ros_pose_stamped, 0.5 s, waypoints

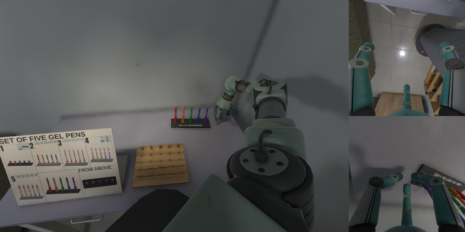R 347 -722 66, 10 10 -99, 75 65 14, 22, tips 0 -19 147, 17 9 146, -16 9 147. L 359 267 369, 0 1 -100, 0 -100 -1, 142, tips 0 82 147, 71 -41 147, -71 -41 147. Base. Head -45 42. Camera 84 -61 668, 52 -52 -67, -71 -71 0
right_pose: {position: {x: 0.3475, y: -0.7224, z: 0.0658}, orientation: {x: 0.413, y: 0.908, z: 0.066, w: 0.022}}
right_gripper: {position: 0.0218}
right_thumb: {thumb_x: 0.0000, thumb_y: -0.0189, thumb_z: 0.1468}
right_index: {index_x: 0.0168, index_y: 0.0095, index_z: 0.1464}
right_middle: {middle_x: -0.0160, middle_y: 0.0094, middle_z: 0.1466}
left_pose: {position: {x: 0.3595, y: 0.2675, z: 0.3695}, orientation: {x: -1.000, y: 0.002, z: -0.001, w: 0.003}}
left_gripper: {position: 0.1421}
left_thumb: {thumb_x: 0.0000, thumb_y: 0.0820, thumb_z: 0.1466}
left_index: {index_x: 0.0711, index_y: -0.0410, index_z: 0.1465}
left_middle: {middle_x: -0.0711, middle_y: -0.0410, middle_z: 0.1465}
base: {forward: 0.0000, left: 0.0000, turn_left: 0.000}
head: {pan: -0.783, tilt: 0.734}

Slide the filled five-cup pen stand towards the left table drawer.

right_pose: {position: {x: 0.3477, y: -0.7225, z: 0.0434}, orientation: {x: 0.383, y: 0.921, z: 0.068, w: 0.027}}
right_gripper: {position: 0.0214}
right_index: {index_x: 0.0168, index_y: 0.0096, index_z: 0.1463}
right_middle: {middle_x: -0.0156, middle_y: 0.0097, middle_z: 0.1458}
left_pose: {position: {x: 0.3591, y: 0.2685, z: 0.3695}, orientation: {x: -1.000, y: 0.000, z: 0.001, w: 0.000}}
base: {forward: 0.0000, left: -0.0001, turn_left: 0.000}
